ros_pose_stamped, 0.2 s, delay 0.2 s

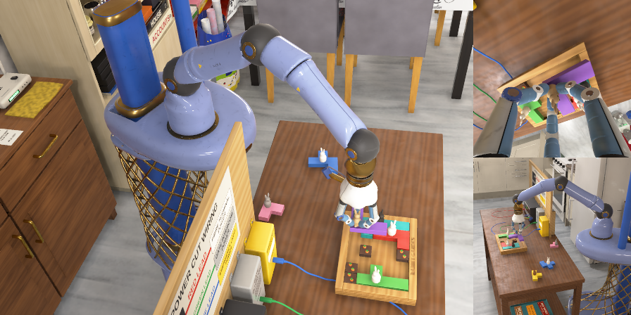R 635 -29 110, -1 1 -100, 55 83 1, 13, tips 0 -14 145, 13 8 145, -12 7 145. Base. Camera 1017 -794 1122, -52 52 -68, 77 63 -11
pose: {position: {x: 0.6353, y: -0.0295, z: 0.1096}, orientation: {x: -0.289, y: -0.957, z: -0.005, w: 0.006}}
gripper: {position: 0.0131}
thumb: {thumb_x: 0.0000, thumb_y: -0.0139, thumb_z: 0.1447}
index: {index_x: 0.0134, index_y: 0.0077, index_z: 0.1451}
middle: {middle_x: -0.0122, middle_y: 0.0072, middle_z: 0.1447}
base: {forward: 0.0000, left: 0.0000, turn_left: 0.000}

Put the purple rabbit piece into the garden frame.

pose: {position: {x: 0.6353, y: -0.0299, z: 0.0798}, orientation: {x: -0.289, y: -0.957, z: -0.005, w: 0.004}}
gripper: {position: 0.0272}
thumb: {thumb_x: 0.0000, thumb_y: 0.0140, thumb_z: 0.1257}
index: {index_x: -0.0226, index_y: -0.0123, index_z: 0.1131}
middle: {middle_x: 0.0224, middle_y: -0.0120, middle_z: 0.1148}
